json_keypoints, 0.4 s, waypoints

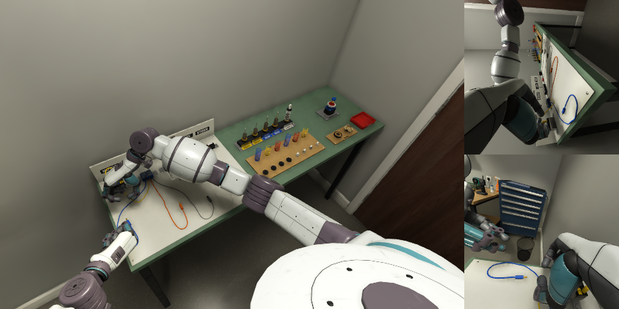R 797 163 904, -27 11 -96, 28 96 3, 9, tips 24 37 134, 26 79 135, 9 54 93. L 674 232 923, 84 7 -53, -15 98 -10, 9, tips 21 -37 153, 24 -79 155, 9 -54 93. Base. Camera 180 145 1769, 52 -39 -76, -55 -83 5
{"right": {"points": [829.9, 149.7, 1018.3, 793.2, 149.2, 903.2, 801.1, 176.8, 904.2], "thumb": [24.1, 37.5, 133.5], "index": [26.2, 79.4, 135.4], "middle": [8.6, 53.8, 92.9]}, "left": {"points": [572.8, 223.1, 987.0, 672.0, 246.0, 921.7, 676.3, 217.4, 924.7], "thumb": [21.3, -37.3, 153.3], "index": [23.5, -79.1, 154.9], "middle": [8.7, -54.3, 93.1]}, "base": [0.0, 0.0, 0.000]}

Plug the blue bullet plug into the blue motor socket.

{"right": {"points": [842.0, 188.6, 980.1, 792.6, 176.9, 870.4, 793.9, 205.8, 870.6], "thumb": [24.1, 36.9, 133.5], "index": [25.6, 79.9, 135.8], "middle": [8.6, 53.9, 92.2]}, "left": {"points": [561.3, 201.4, 955.6, 663.8, 222.5, 895.0, 666.6, 193.4, 896.8], "thumb": [21.2, -37.4, 153.3], "index": [23.2, -79.3, 155.1], "middle": [8.6, -54.3, 92.8]}, "base": [0.0, 0.1, 0.000]}
